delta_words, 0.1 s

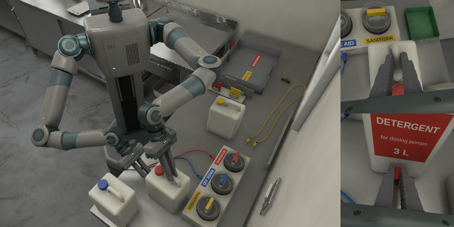R -87 1033 505, 61 64 -47, -60 -1 -80, 12. L 4 861 437, 29 84 -46, -59 -22 -78, 15. Base. Camera 1899, 0 75 66, 100 0 0

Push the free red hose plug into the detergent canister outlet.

R left 5 up 5 away 2 tipaway 0 open 16 L down 3 tipaway 0 close 15 B500500500
